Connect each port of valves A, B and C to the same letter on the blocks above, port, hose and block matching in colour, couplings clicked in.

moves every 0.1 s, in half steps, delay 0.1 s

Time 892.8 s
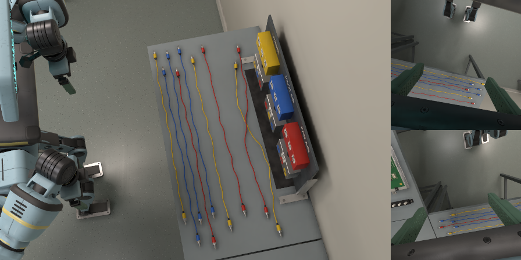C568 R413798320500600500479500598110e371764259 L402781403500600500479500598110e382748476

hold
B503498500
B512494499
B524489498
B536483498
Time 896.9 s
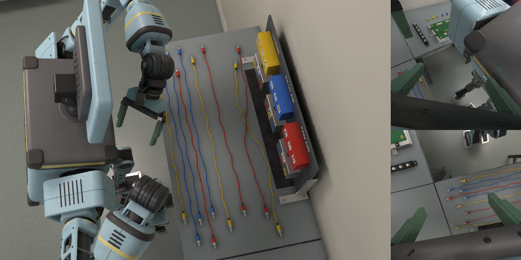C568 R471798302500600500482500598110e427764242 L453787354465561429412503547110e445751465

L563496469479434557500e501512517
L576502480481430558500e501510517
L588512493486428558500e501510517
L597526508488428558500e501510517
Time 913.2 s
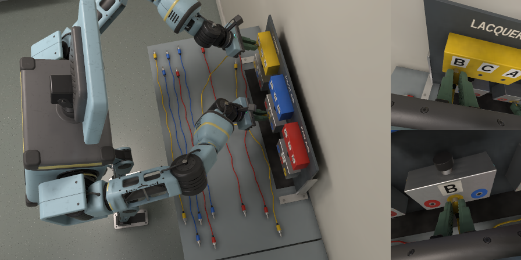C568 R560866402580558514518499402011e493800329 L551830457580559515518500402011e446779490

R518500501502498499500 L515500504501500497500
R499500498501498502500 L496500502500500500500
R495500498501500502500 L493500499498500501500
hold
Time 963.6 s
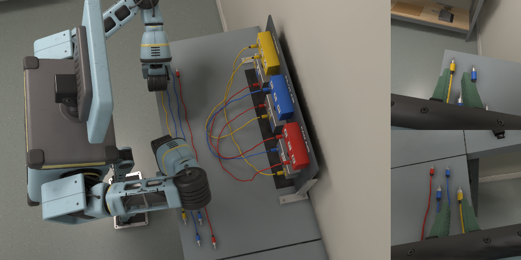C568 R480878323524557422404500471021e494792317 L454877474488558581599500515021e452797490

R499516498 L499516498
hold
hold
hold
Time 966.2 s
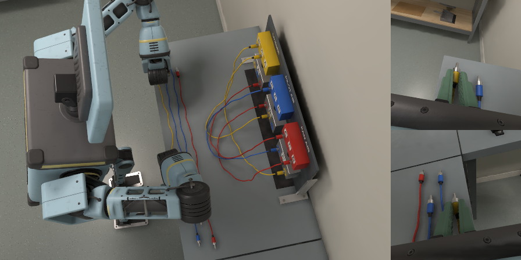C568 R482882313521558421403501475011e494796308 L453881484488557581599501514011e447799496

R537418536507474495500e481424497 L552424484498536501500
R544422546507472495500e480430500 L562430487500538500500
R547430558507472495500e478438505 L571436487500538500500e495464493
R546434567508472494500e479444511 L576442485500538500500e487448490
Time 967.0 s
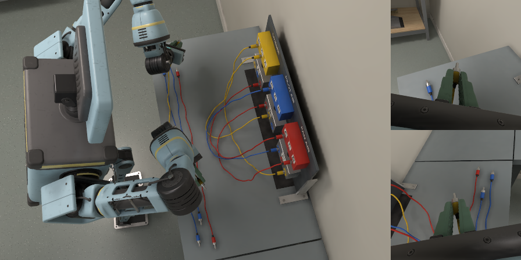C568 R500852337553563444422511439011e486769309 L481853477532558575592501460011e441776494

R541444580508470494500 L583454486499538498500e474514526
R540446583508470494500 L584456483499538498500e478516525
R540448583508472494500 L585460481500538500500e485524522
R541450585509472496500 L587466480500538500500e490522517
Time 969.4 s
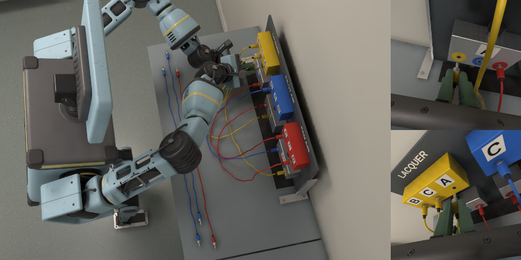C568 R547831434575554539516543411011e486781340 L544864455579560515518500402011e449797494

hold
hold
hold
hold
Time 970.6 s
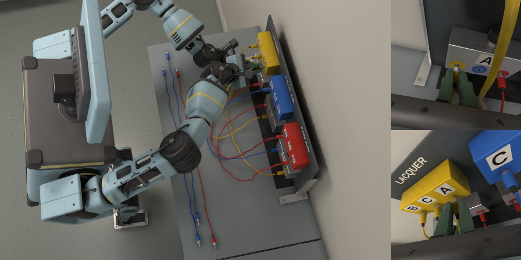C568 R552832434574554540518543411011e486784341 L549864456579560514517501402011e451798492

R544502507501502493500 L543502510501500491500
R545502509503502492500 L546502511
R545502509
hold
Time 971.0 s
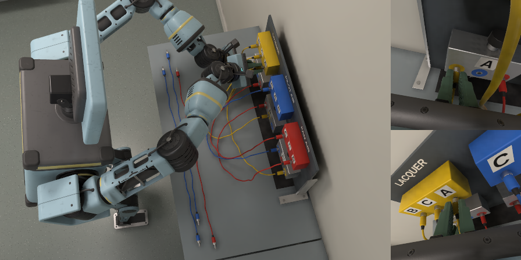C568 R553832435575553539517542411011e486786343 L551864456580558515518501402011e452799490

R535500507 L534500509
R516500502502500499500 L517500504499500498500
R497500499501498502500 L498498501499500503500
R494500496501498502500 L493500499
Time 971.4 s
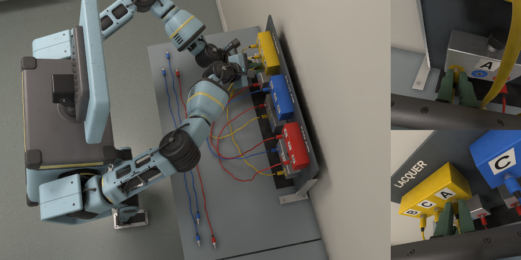C568 R554832435575553540517542411011e486786343 L551864456579559515518501402011e452799491

hold
hold
hold
hold
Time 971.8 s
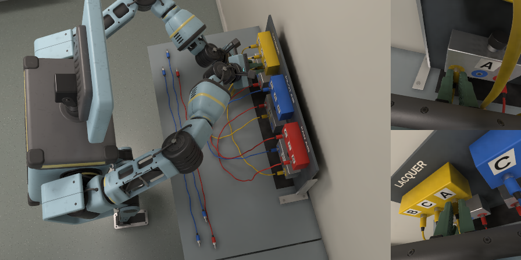C568 R554832435574553541518543411011e487785341 L551864456579559515518500402011e452799492

hold
hold
hold
hold
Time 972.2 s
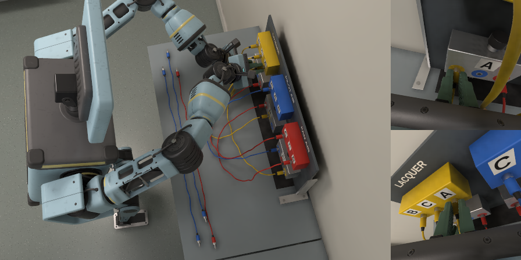C568 R554832435574553541518543412011e487785341 L551864456579559515518500402011e452799492

hold
hold
R492500497498500501513 L493500499501500502510
hold
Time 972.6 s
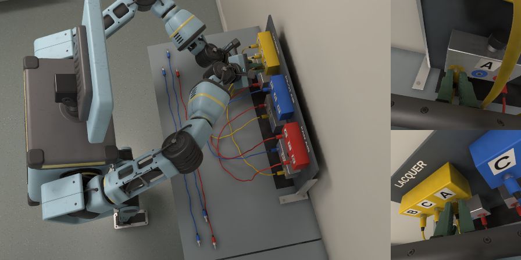C568 R554832435574553541518543412011e487785341 L551864456579559515518500402011e451799492

R495498498
hold
R500500500500500500503 L501500502
R489492494e499484492 L486488497
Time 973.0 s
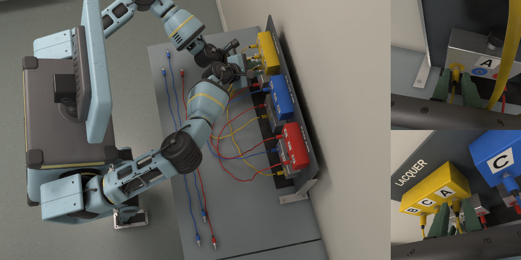C568 R553832434574553541518542411027e487785341 L550864456579560515518501402021e451798492

R469478483e498464479 L465474493
R446466466499508503500 L437464490
R432462453495518504500 L416464486
R429476437491524504500 L410476489500492500500e464484528
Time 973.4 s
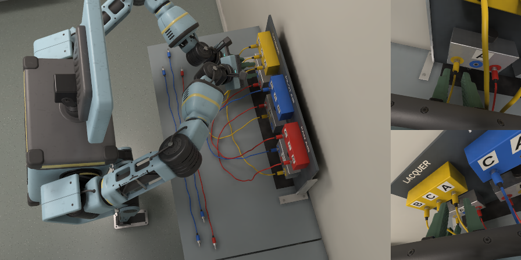C568 R545826429575554537514542410027e486778337 L540858455579560515518501402021e447795495

R433490424489528505500 L417484494500484500500e477486517
R443508413490530507500 L428494498500474500500e494492502
R453518407492532506500 L437500501500466500500
R461528404490532507500e492478477 L441504504500462500500
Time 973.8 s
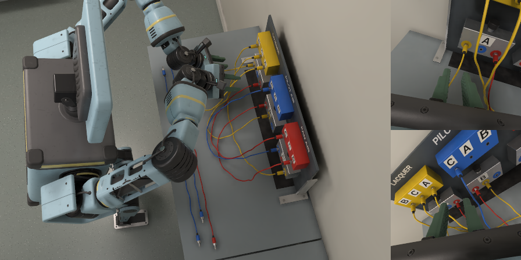C568 R532825412579558518495536407027e483768330 L523855454577559526531500405021e442792500

R464534402489532505500e495484478 L440504508501462502500
R466534401489532505500e497486477 L439506511503462501500
R466534401489532505500 L440508513502462499500
R468538400490532507500 L442514516502464499500
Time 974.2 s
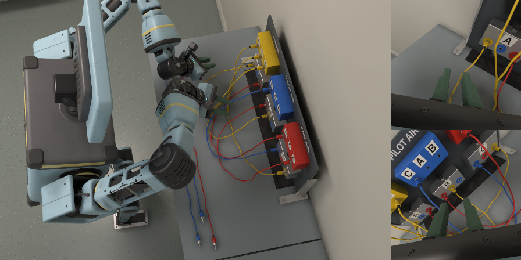C568 R524831391579561495472529408027e482764325 L510856456567559546556501417021e445793497

R468540400490532507500 L443516520500464500500
R469542402490532507500 L446518521500462500500
R467544403489532505500e506506482 L447520523503462501500
R466546406489532505500e505508487 L446522526503464501500e512512488
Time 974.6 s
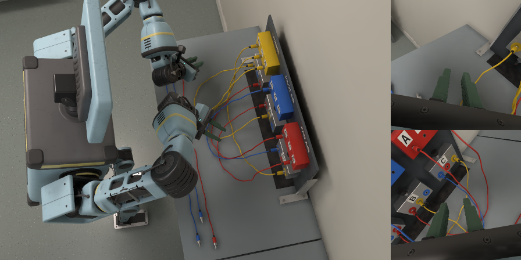C568 R517840371573563474451521415027e483764319 L497859460552558562577500436021e448797495

R467546408489532505500e511514484 L446522526500464500500e510500489
R466550410490532507500e513522486 L446520526500462500500e510496489
R465556413490532507500 L445524524501462502500e510498489
R466558417491530504500 L446522526500462500500e507500491
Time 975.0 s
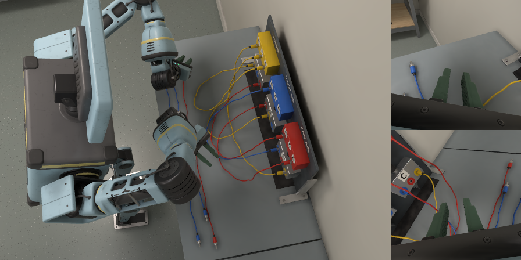C568 R509850351562563453432513428027e485767316 L486864465533558575591501459021e451798492

R468560420491530504500 L446520526502464499500e504500494
R465568424490530507500 L447526523500464500500e505500496
R467568427490530507500 L449528522500462500500e505500496
R471574436491530504500 L456536519501462502500e508508492
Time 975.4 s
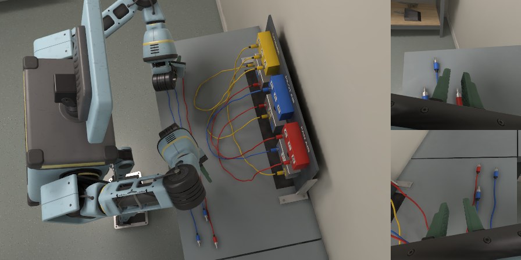C568 R502864333547561436417506444027e489776314 L474869471512557581599500485021e452798491

R476574449491530504500 L466542512500464500500e513508486
R484568468493524503500 L479546507500468500500e515518485
R492554486494516502500 L490542502500472500500e512528488
R497530497496510502500 L496526500500480500500
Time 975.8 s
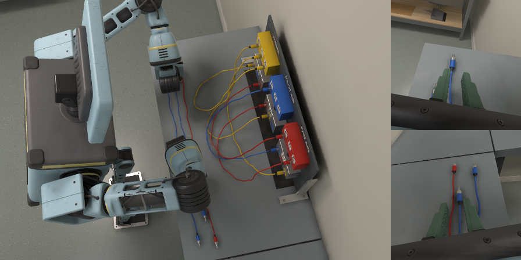C568 R497879324532557425408501461027e493789314 L468878473491557582599500511021e454800489

R498512501 L497512499
hold
hold
hold
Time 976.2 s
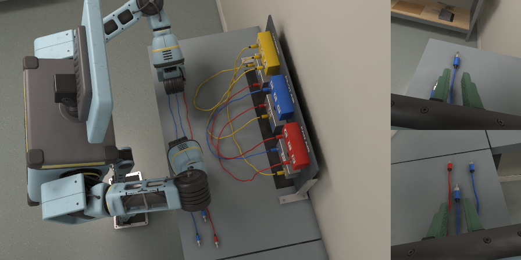C568 R497881324530557423407500464027e494793315 L467881473486557581599500517021e455803488

hold
hold
hold
hold
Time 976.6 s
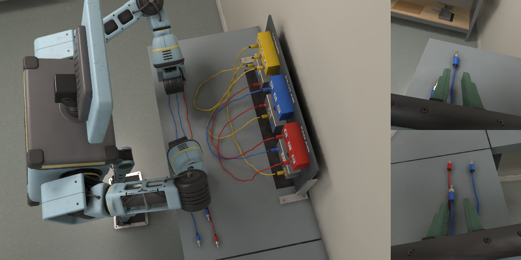C568 R497881324530557423407500464027e494793315 L467881473486557581599500517021e455803488

hold
hold
R515504489 L498504520500500500519
R532510478502500499500 L494510542
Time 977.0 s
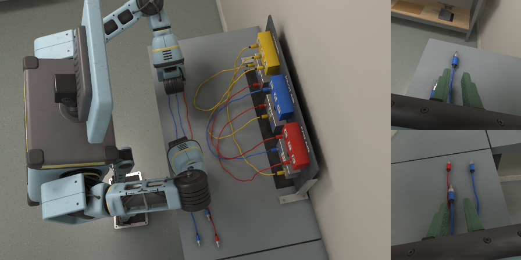C568 R497881324530557423407500464027e494793315 L467881474486557581599500517021e455803488

R538514473 L492516553
R536516472e502514464 L493516551
R526518474501500502500e502524460 L494518542
R515516478501500502490e502522469 L497516528
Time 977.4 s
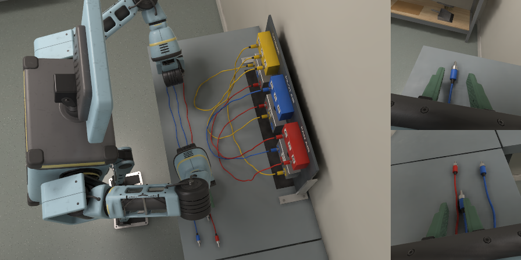C568 R505884318530557424407500464027e494794310 L466884484486557581599500517040e450803494

R510514489 L497514514
R510516498 L499510503
R506518499 L502506499
R504522498 L504508498
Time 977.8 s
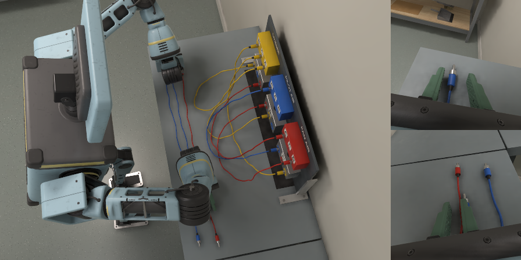C568 R507885316529556423407499464017e494797306 L465887487486557581599500517040e448805496

hold
hold
R502524499506500499483 L504500498498500501460
hold
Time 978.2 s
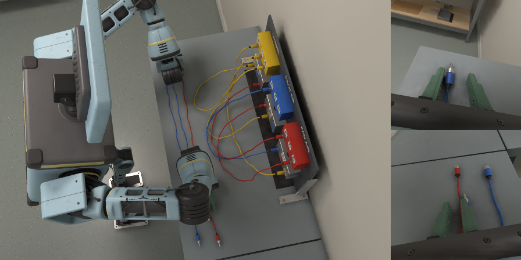C568 R507885316529556422407498464017e495797307 L465887487486557581599500517040e448805495

hold
L500500500500500500500
L497500499
hold
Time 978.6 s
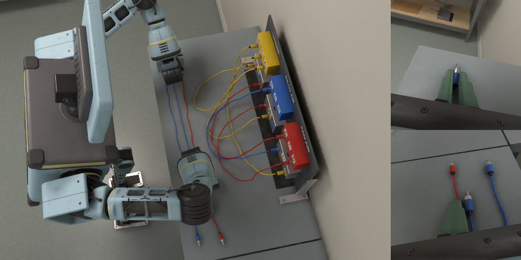C568 R507887316530557423407500464000e495798307 L466887487486557581599500517011e448805496

hold
hold
hold
R497504497503500501528
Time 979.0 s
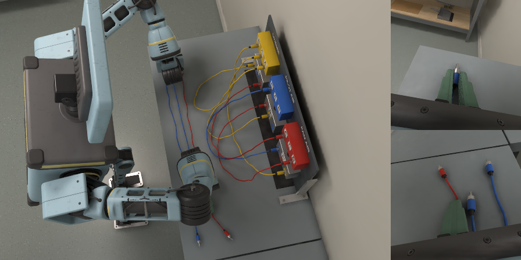C568 R507887316530557424407500464000e495798306 L465887487486557581599500517011e448805496

hold
hold
hold
hold
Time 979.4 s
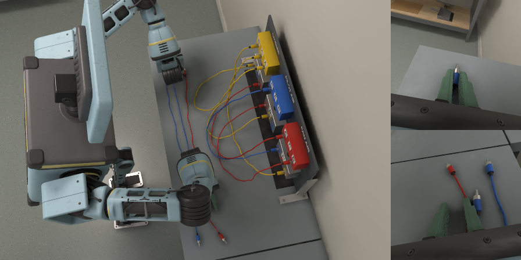C568 R507887316530558424407500464028e495798306 L466887487486557581599500517011e448805496

hold
R496504502500502500500
R494500507
R493496514
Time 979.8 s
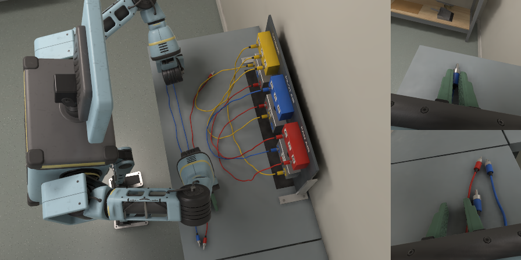C568 R507887316529557423407500464028e495798306 L465887487486557581599500517011e448805496

R490488526
R486480534
R485478537
R486480534
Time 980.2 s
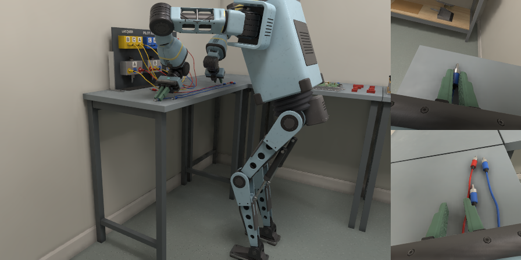C515 R538553739528558577594500465028e554466742 L459556589457557430415500552011e466474571

R491484473
R494490484
R499496493
hold
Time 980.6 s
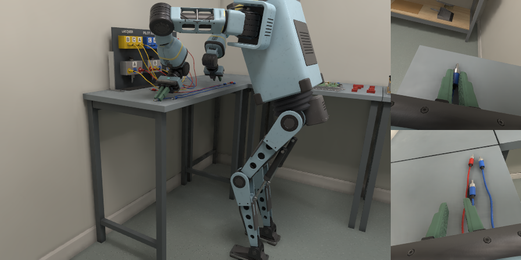C515 R536550734528558577594500465028e552465739 L459556589457557430415500552011e466474571

R500500500
hold
hold
hold
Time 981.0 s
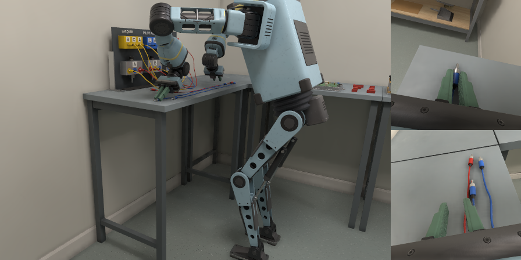C515 R536550734528558577594500465028e551465739 L459556589457557430415500552011e466474571

hold
R504502502498500499491
R521504508498508499500
R539508516500516500500
